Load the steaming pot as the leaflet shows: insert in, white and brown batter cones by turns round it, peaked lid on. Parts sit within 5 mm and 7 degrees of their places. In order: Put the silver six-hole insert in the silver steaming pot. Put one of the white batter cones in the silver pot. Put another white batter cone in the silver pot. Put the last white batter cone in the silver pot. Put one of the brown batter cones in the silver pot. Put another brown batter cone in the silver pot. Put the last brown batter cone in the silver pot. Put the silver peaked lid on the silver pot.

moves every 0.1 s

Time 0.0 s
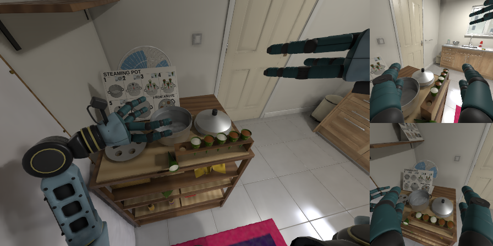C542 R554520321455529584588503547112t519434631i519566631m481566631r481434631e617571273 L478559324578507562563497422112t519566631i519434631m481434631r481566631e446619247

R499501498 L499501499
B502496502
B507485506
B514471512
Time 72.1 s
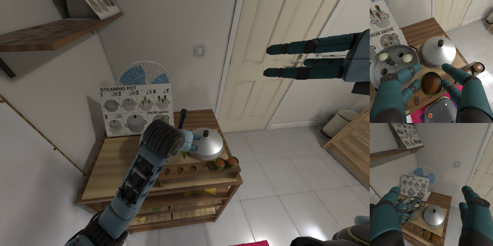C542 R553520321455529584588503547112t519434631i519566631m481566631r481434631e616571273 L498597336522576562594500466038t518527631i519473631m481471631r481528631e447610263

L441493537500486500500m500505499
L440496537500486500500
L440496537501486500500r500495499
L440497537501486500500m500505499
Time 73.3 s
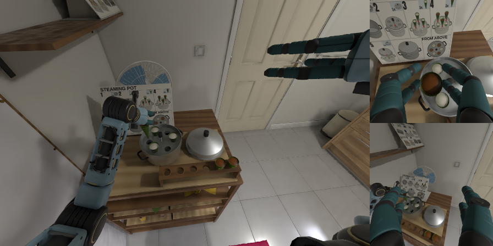C543 R554520321455529584588503547112t519434631i519566631m481566631r481434631e617571273 L454600365501576565600500498038t518527631i519473631m481472631r481528631e435605270

hold
Lr500493499
L498502498m500507499
L498511498
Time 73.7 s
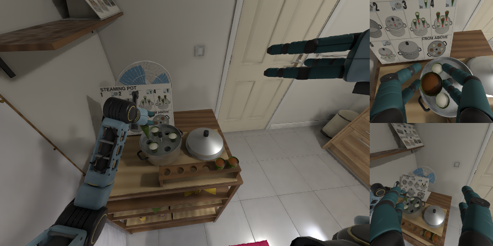C543 R554520321455529584588503547112t519434631i519566631m481566631r481434631e617571273 L454601365501575566600500499038t518527631i519473631m481472631r481528631e435605270

L498522499
L499534499r500492499
L499543499
L499547498
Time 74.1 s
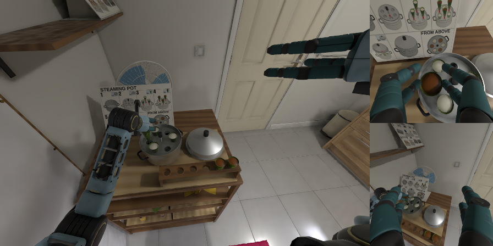C543 R554520321455529584588503547112t519434631i519566631m481566631r481434631e617571273 L454612366501575566600500499038t518527631i519473631m481472631r481528631e434608266

L499547498t500502500i500498500m500506499r500494499e496511485
L499539498
L499529498m500505499
L499517499m500505498r500495499
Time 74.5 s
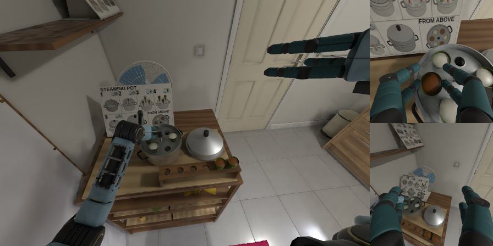C543 R554520321455529584588503547112t519434631i519566631m481566631r481434631e617571273 L454624365501576566600500499041t518529631i519471631m481472631r481528631e433611261

L499510499t500504500i500496500m500501499r500498499
Lr500499499
Lm500500499r500500499
L499501498t500501500m500500499
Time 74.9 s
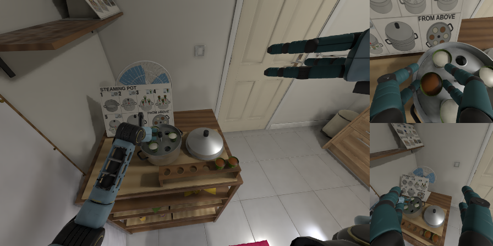C543 R554520321455529584588503547112t519434631i519566631m481566631r481434631e617571273 L454625365501575566600500499048t518532631i519468631m481471630r481529631e433612260

Lm500499500r500500499
Lm500499500r500501500
Lm500498500
Lm500498501r500502501
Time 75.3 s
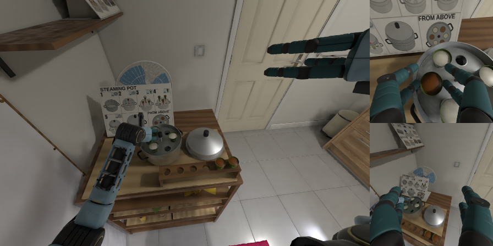C543 R554520321455529584588503547112t519434631i519566631m481566631r481434631e617571273 L454625365501575566600500499048t518532631i519468631m481469631r481531631e433612260

Lm500498501
hold
Lm500499500r500501500
R499495499t500512500i500488500m500488500r500512500 L499494499
R499486500 L499483499
R498493503499499499500t500511499i500489499m500489499r500511499 L494469496
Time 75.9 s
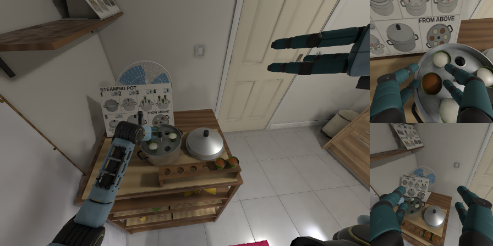C543 R553517321455529584588503547094t519445631i519556632m481556632r481444632e618568272 L454622365501575566600500499048t518532631i519468631m481468631r481532631e433612261

R496518506498496498500t500510499i500490499m500490499r500510499 L485458492500499500500
R495544508496493497500t500512500i500489500m500489500r500511500 L471459485500497500500
R495560510493489495500t500513500i500488500m500488500r500512500 L458468480500495500500
R496565510491487494500t500513500i500488500m500488500r500512500 L448480475500493500500t500502500i500498500m500498500r500502500e477502489
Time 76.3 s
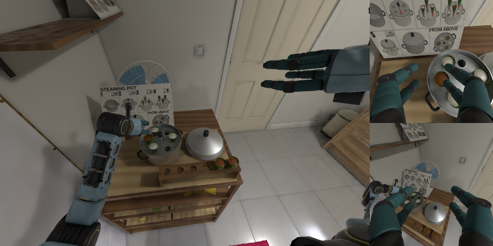C543 R552531325449535578584502554068t519460631i519543631m481543631r481457631e613579274 L444610361499575566600500502048t518533631i519468631m481468631r481532631e430610262

R496566508490485492500t500505500i500489500m500489500r500511500 L443487472501492500500e474504484
R497566506489484491500t500504500i500495500m500495500r500505500 L441490470501491500500t500501500
R497566506489484490500t500501500i500499500m500499500r500501500 L440491470501491500500
R497566507490484489500t500507499i500493499m500493499r500507499 L440492470500492501500
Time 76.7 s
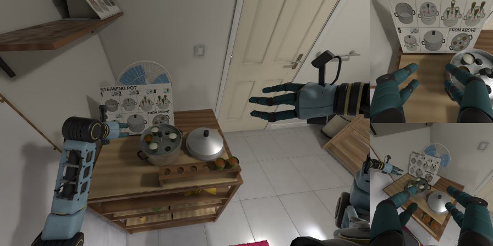C542 R551553327439549563573502569055t519465631i519536631m481536631r481464631e605595270 L425606352493574567599499512051t518534631i519466631m481466631r481534631e423612256

R497567507491484489500t500501500i500499500m500499500r500501500 L441492471500493501500
R498567506491484489500t500506500i500490499m500490499r500510499 L446493473500494501500
R498566505491484488500t500498500i500501500m500501500r500499500 L454494477
R498566505492484488500t500498500 L467496483
